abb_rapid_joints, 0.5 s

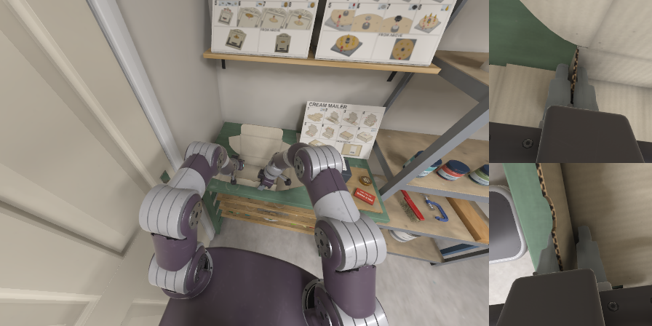R joints -22 41 24 78 29 32 -93, 493 43 27, 4 29 -96, 100 0 4, 17. L joints 1 25 60 68 -2 -24 1, 620 194 42, 78 0 -62, 0 -100 0, 7. Torso joints 709. Base. Camera 20 18 733, 64 15 -75, 23 -97 0
T_ROB_R: MoveAbsJ [-21.6,41.3,23.8,77.8,28.7,31.8,-92.8], vmax, fine, tool0;
T_ROB_R: g_MoveTo 17.1;
T_ROB_L: MoveAbsJ [0.8,24.8,59.8,68.0,-2.1,-24.1,1.5], vmax, fine, tool0;
T_ROB_L: g_MoveTo 6.8;
Set_torso [709.3];
Set_base [0.0,0.0,0.0];

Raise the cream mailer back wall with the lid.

T_ROB_R: MoveAbsJ [-21.4,42.2,23.1,77.0,28.0,33.2,-91.3], vmax, fine, tool0;
T_ROB_R: g_MoveTo 0.0;
T_ROB_L: MoveAbsJ [0.8,25.5,59.9,67.5,-2.1,-24.6,1.6], vmax, fine, tool0;
T_ROB_L: g_MoveTo 6.6;
